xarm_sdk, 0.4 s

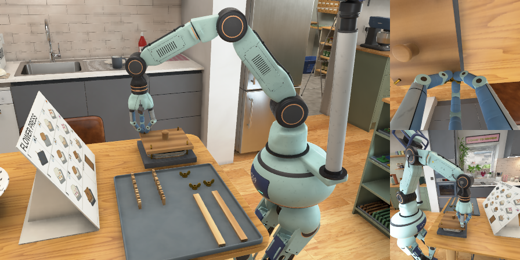R 498 -158 1035, -5 -3 -100, 79 -61 -2, 7, tips 0 -14 146, 6 1 146, -11 8 146. Base. Camera 654 996 1545, -28 -87 -40, -96 29 2
arm.set_servo_cartesian([498.3, -157.8, 1035.5, -178.8, 2.9, 52.5])
arm.set_gripper_position(39)
arm.move_thumb(0.0, -14.1, 146.1)
arm.move_index(5.8, 1.1, 145.8)
arm.move_middle(-10.8, 8.5, 145.8)
base.move(0.0, 0.0, 0.0)

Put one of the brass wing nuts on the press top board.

arm.set_servo_cartesian([495.8, -160.8, 1038.1, -179.2, 1.0, 51.5])
arm.set_gripper_position(205)
arm.move_thumb(0.0, -32.8, 146.3)
arm.move_index(27.2, 15.4, 146.1)
arm.move_middle(-28.3, 17.1, 146.7)
base.move(-0.3, -0.1, 0.0)
